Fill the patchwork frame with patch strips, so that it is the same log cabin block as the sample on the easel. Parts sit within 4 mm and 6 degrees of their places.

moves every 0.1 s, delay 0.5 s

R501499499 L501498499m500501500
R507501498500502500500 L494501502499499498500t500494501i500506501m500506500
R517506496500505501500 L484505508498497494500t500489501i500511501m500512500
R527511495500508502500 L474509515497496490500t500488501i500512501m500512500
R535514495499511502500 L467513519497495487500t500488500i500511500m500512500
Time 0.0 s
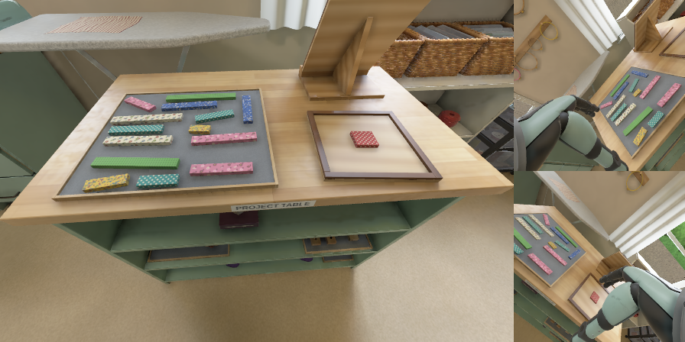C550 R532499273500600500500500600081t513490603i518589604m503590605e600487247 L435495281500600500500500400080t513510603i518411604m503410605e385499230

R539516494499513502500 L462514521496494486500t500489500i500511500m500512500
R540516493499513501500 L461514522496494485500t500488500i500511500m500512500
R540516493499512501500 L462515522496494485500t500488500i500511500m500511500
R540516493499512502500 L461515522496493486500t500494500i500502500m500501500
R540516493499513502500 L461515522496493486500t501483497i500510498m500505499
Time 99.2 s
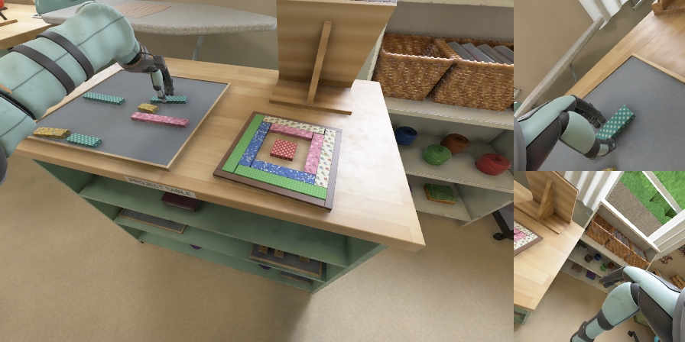C551 R587523265490599499557506582081t513490603i518589604m503590605e633515212 L441568373500600500496500400028t513481604i518441606m504440605e420533278

L500497498t501487497i500509498m500502499
L500488498
L501478497500501500500t501487497i499509497m500504499e508488502
L507478493500507500500
L514483488501514500500
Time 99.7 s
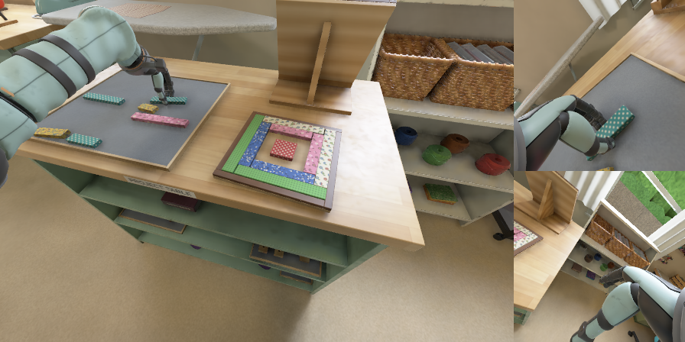C550 R587523265490599499557506582081t513490603i518589604m503590605e633516212 L441569372500600500496500400021t513479605i518446606m504445605e420534278

L524488482500521500500
L532491476500526500500
L538493473500529500500
L539495472499530499500
L540496472499531499500
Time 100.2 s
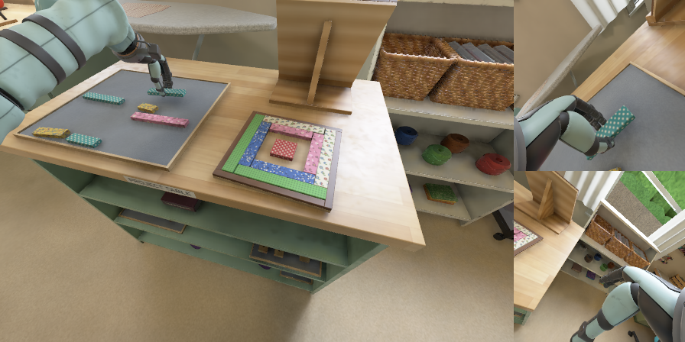C551 R587523265490599499557506582081t513490603i518589604m503590605e632515212 L443561371500600500489500401020t512478605i518446606m504445605e420530278

L540497472500532499500
L540500471499532499500
L540501470499531500500
L539502470500531500500e519505507
L539502470499532499500e522505507
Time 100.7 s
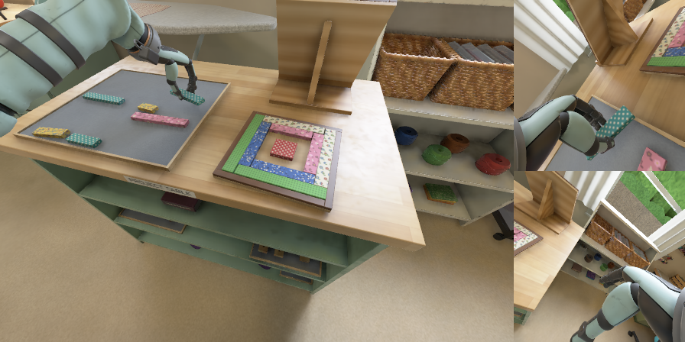C551 R587523265490599499557506582081t513490603i518589604m503590605e633515212 L462558358500600500441500419020t512478605i518446606m504445605e415532276

L539502470499532499500e527506508
L539504471499531500500
L536503473500528500500
L532503475500525500500
L526503480499521500500
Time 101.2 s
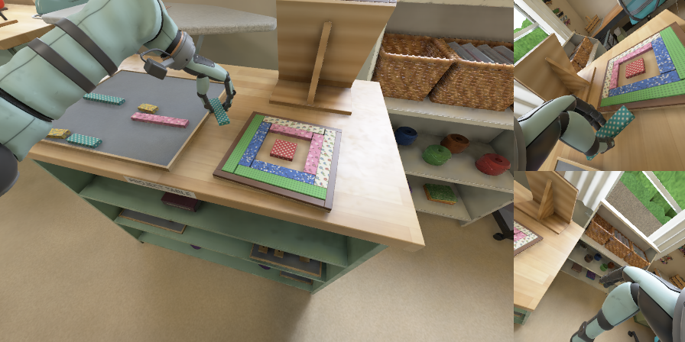C550 R587523265490599499557506582081t513490603i518589604m503590605e633516212 L484559343500600501406500466020t512478605i518446606m504445605e421535279

L520504485499517500500
L513504489500511499500
L507503493500507499500
L502501496
L500499498t503487497
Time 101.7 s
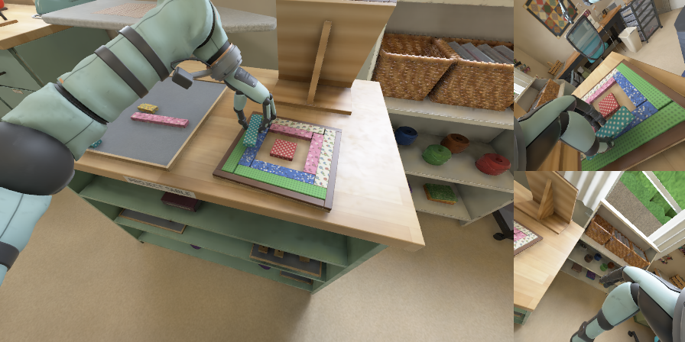C551 R587523265490599499557506582081t513490603i518589604m503590605e632516212 L504561328500600501402499519020t512478605i518446606m504445605e435537282

L499499498
hold
hold
hold
hold
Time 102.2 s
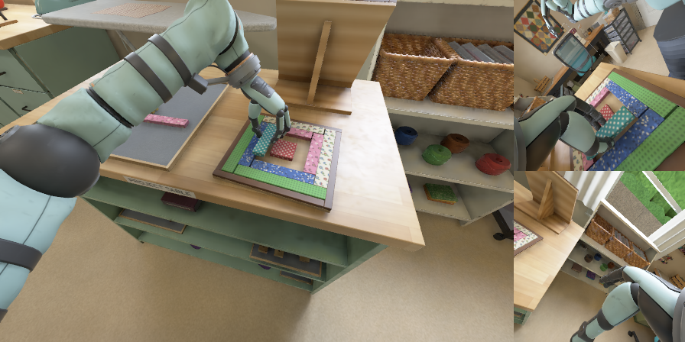C551 R586523265490599499557506582081t513490603i518589604m503590605e632515212 L509563325500600500406500534020t512478605i518446606m504445605e442539282

L499498499
L498498500
hold
hold
Lt501488497
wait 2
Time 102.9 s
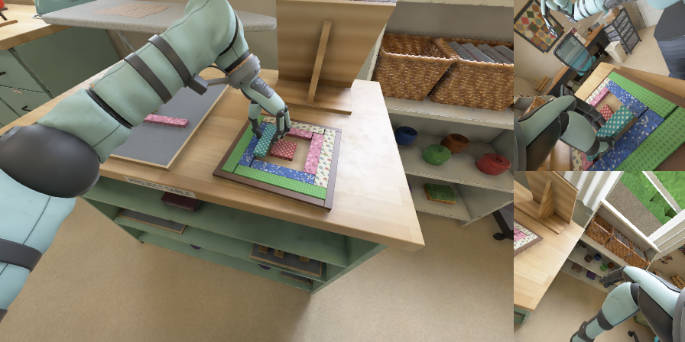C551 R587523265490599499557506582081t513490603i518589604m503590605e632515212 L509563325500600500406500534020t513478605i518446606m504445605e442539282

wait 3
L501502499501501500500
L502505499t500491498i500507498m500502499
L501504499t500497500i500502500m500501500
L500502498t500501500i500499500m500499500
L499501498t500501500i500499500m500499500
Lt500502500i500498500m500498500
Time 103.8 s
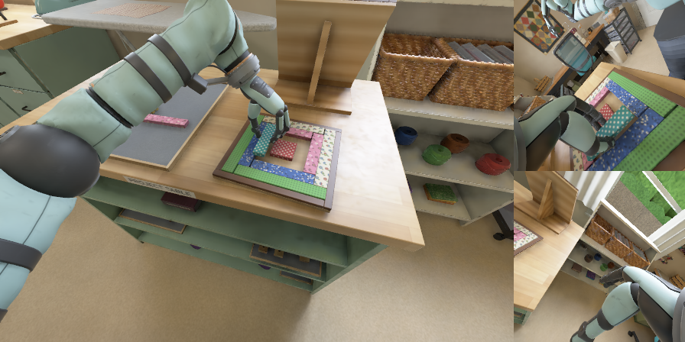C551 R587523265490599499557506582081t513490603i518589604m503590605e632515212 L509564325500600500406500534020t513478605i518446606m504445605e442539282

L499498499t500502500i500497500m500497500
L499497499t500505500i500493500m500494500
Lt500503500m500495500
Li500496499
L499498498t500500499
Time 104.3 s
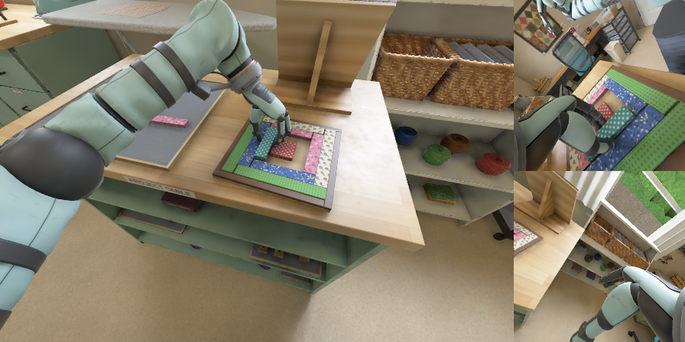C551 R587523265490599499557506582081t513490603i518589604m503590605e632515212 L510566325500600500406500535023t513480605i518445606m504444605e442540282

hold
L499497499t500498500i500501500m500501500
L499493499
L498488498500499500500
L489485499500495500500
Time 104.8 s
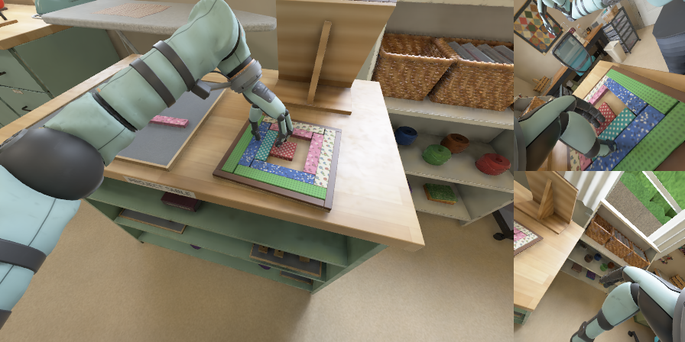C551 R587523265490599499557506582081t513490603i518589604m503590605e632515212 L510566325500600501406500535033t513484605i518438606m504438605e443540282

L479485499500490500500
L465487500500484499500
L454489501500480500500
L449491501500478500500
L447493500500476500500
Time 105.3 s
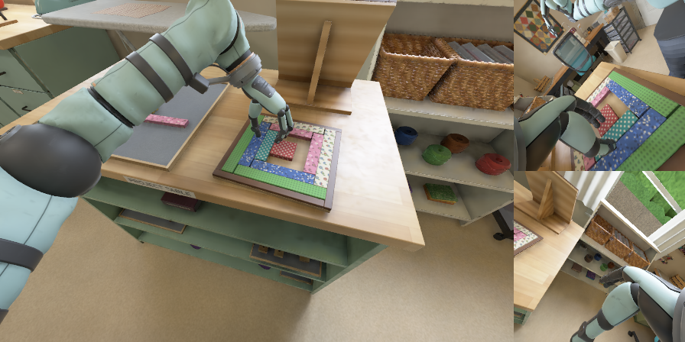C551 R587523265490599499557506582081t513490603i518589604m503590605e632515212 L509562325500600500406500533030t513482605i518439605m504439605e442538282

L446496500499476500500e453497479
L445497501499476500500e457495476
L446498501500476500500
L446499501500477500500
L446500501499477500500
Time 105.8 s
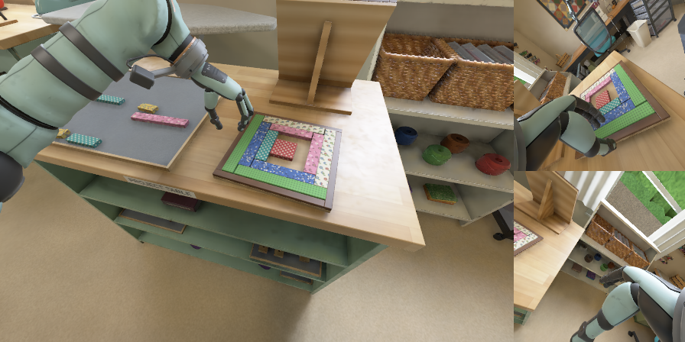C551 R587523265490599499557506582081t513490603i518589604m503590605e633515212 L487557326500600501400500499030t513482605i518439605m504439605e420538278

L446500501499476500500
L446500501500476500500
L446500501500476500500
L447501501500476500500
L448502501500477500500
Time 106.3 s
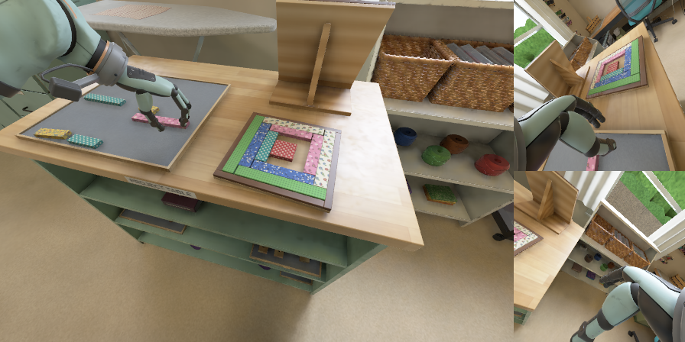C550 R587523265490599499557506582081t513490603i518589604m503590605e633516212 L457557328500600501411500454030t513482605i518439605m504439605e396536264

L451502502500479501500
L456503501500481501500
L465504500500484500500
L473503500500487500500
L481503500500491501500
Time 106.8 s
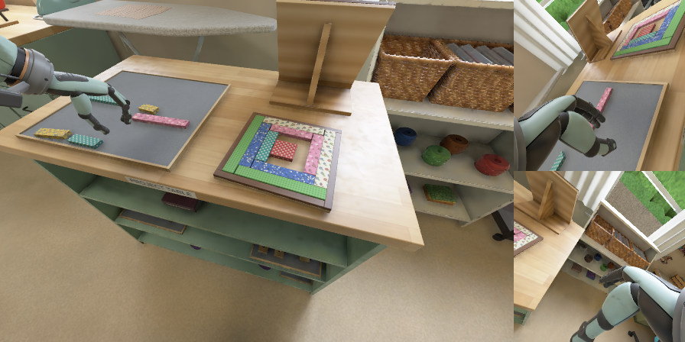C550 R587523265490599499557506582081t513490603i518589604m503590605e633516212 L430558329501600501438501422030t513482605i518439605m504439605e382532248

L489503500500494501500
L496502500
L499500499
L500499499500500500500
hold
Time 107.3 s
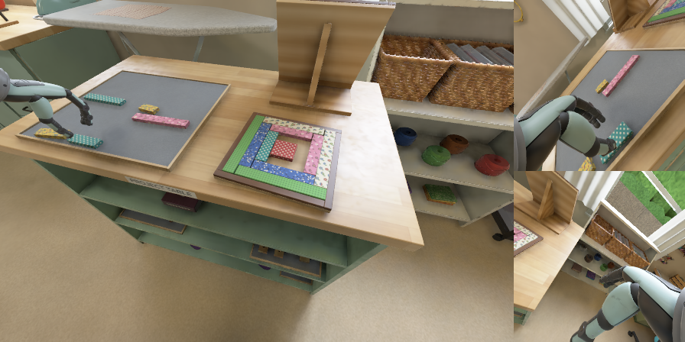C550 R587523265490599499557506582081t513490603i518589604m503590605e633516212 L407561330501600500469500405030t513482605i518439605m504439605e377530239

hold
hold
hold
L502498499
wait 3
L500505499t500497499i500501500m500501500
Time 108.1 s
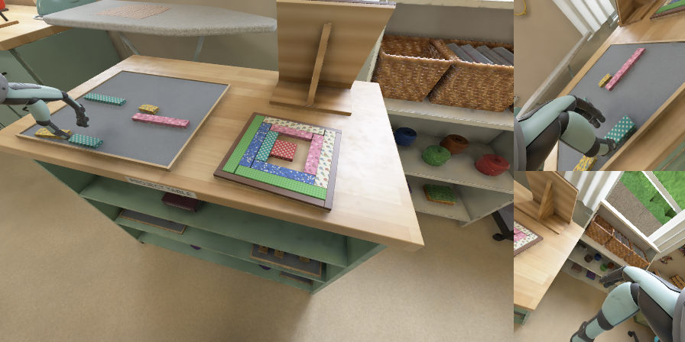C550 R587523265490599499557506582081t513490603i518589604m503590605e633516212 L405562330500600500473500404030t513482605i518439605m504439605e377530238

L501511499t500493498i500504499m500502499
L501511499t500498500i500501500m500501500
L500509499t500495499i500503499m500501499
L500504500t500493499i500504500m500502500
L501500502t500502500i500500501m500501500
L502499504
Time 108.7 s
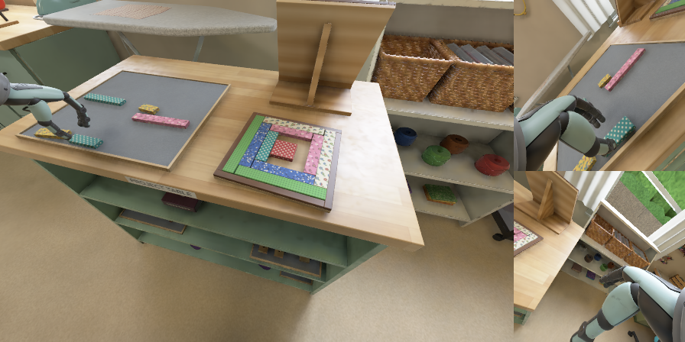C550 R587523265490599499557506582081t513490603i518589604m503590605e633516212 L405563330500600500473500404029t513481605i518439605m504439605e376530238

L502499504t500507501
L501500501t500505501i500499500
L500502498
Lt500503501
L499501498
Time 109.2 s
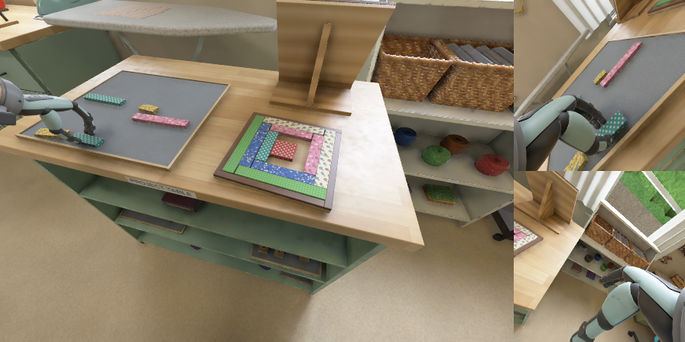C550 R587523265490599499557506582081t513490603i518589604m503590605e633516212 L406568331500600500473500404019t513474603i518444605m504442605e377532239

Lt500499500
hold
Lt500496500i500504500m500502501
Lt500494500i500506500m500504501
Li500506500m500505500
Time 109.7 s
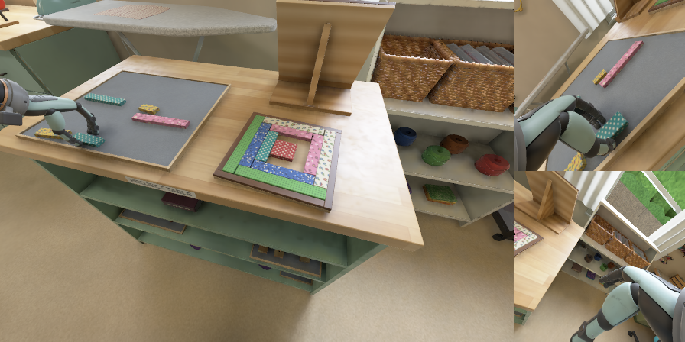C550 R587523265490599499557506582081t513490603i518589604m503590605e633516212 L406569332500600500473500404027t513482605i518441606m504442605e377532239

Lt500499500i500501500m500506500
Lt500495499i500504499m500502499
Lt501490497i499506498
Lt501486496i499508497m500502498
Lm500503498
Li500509498m500505499
